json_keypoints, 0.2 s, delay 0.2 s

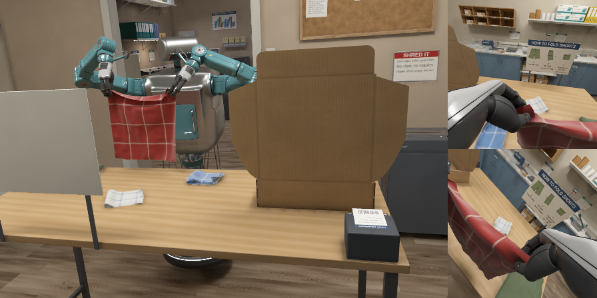R 493 -165 359, -14 0 -99, 98 16 -13, 0, tips 16 43 122, 21 57 124, 4 55 124. L 487 120 358, 24 -64 -73, -90 -43 9, 0, tips 16 -43 122, 21 -57 124, 4 -57 124. Base. Camera 1968 764 536, -93 -27 -27, -26 96 -7
{"right": {"points": [509.3, -164.7, 478.2, 483.1, -166.4, 360.7, 502.7, -163.1, 358.0], "thumb": [15.8, 43.1, 121.7], "index": [21.2, 56.7, 123.8], "middle": [4.5, 55.4, 124.2]}, "left": {"points": [458.5, 196.9, 445.7, 478.4, 115.5, 359.3, 496.3, 124.2, 357.5], "thumb": [15.5, -42.7, 121.8], "index": [21.2, -56.6, 124.1], "middle": [4.3, -57.3, 124.2]}, "base": [0.0, 0.0, 0.000]}

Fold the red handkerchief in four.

{"right": {"points": [489.7, -146.5, 448.4, 463.5, -148.3, 330.8, 483.2, -144.9, 328.1], "thumb": [15.8, 44.7, 121.0], "index": [21.1, 55.3, 123.1], "middle": [4.4, 55.4, 123.7]}, "left": {"points": [442.9, 215.7, 418.0, 459.5, 134.6, 330.5, 477.6, 143.5, 328.1], "thumb": [16.1, -45.3, 120.8], "index": [21.0, -53.8, 123.1], "middle": [4.3, -57.7, 124.1]}, "base": [0.1, 0.0, 0.000]}
